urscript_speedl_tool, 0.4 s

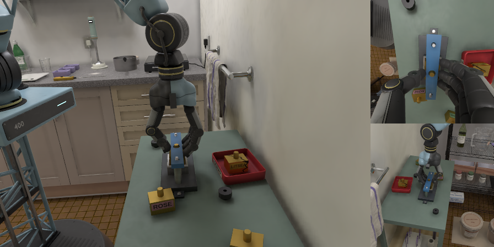R -39 313 620, 0 100 0, 100 0 6, 28, tips 0 -27 176, 30 24 178, 0 25 178, -30 25 179. Camera 403, -2 38 92, 100 5 0

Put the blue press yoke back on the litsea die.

speedl(in_tool([0.033, -0.014, -0.070, 0.00, 0.01, -0.38]), a=5)
rq_move(179)
set_thumb([0.000, -0.026, 0.001])
set_index([0.000, 0.024, 0.000])
set_middle([0.000, 0.022, 0.001])
set_ring([0.000, 0.022, 0.001])
